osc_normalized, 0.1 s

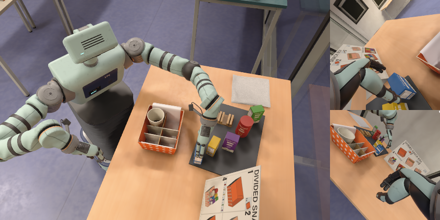R 499 -221 193, 0 0 -100, 76 64 0, 14, tips 13 26 104, 17 53 105, 4 53 105. L 699 138 129, 0 0 -100, -61 79 0, 74, tips 12 4 105, 18 -83 106, 3 -83 105. Base. Camera 957 -244 1023, -45 35 -82, 64 77 -2

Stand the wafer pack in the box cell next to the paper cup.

[0.000, 0.000, 0.000, 0.000, 0.000, 0.000, 0.65, 0.000, 0.000, 0.000, 0.000, 0.000, 0.000, 0.000, 0.000, 0.000, 0.005, 0.001, -0.053, 0.000, 0.000, 0.000, -0.83, 0.000, 0.000, 0.000, 0.000, 0.000, 0.000, 0.000, 0.000, 0.000, 0.000, 0.000, 0.000]
